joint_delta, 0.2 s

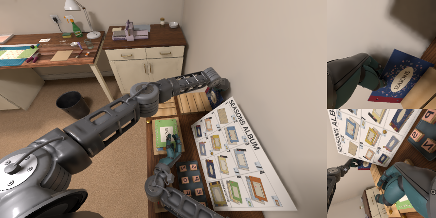R joints 54 3 -108 104 -28 -84 -130, 400 200 125, 61 76 23, 66 -33 -67, 21, tips 15 29 124, 24 65 125, 6 65 125, -10 40 66. L joints 78 16 -84 31 73 -33 -33, 838 243 110, 37 37 -85, -74 68 -3, 0, tips 17 -42 124, 28 -53 125, 8 -54 125, -10 -41 63. Torso joints 435. Base. Head 48 55. Camera 209 54 685, 39 43 -82, 74 -67 0

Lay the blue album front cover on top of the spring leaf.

R500500501499500501500501t500500500i500500500m500500500r500500500 L512508502516495485508500t504463479i491518491m496515491r500500498 B500500500
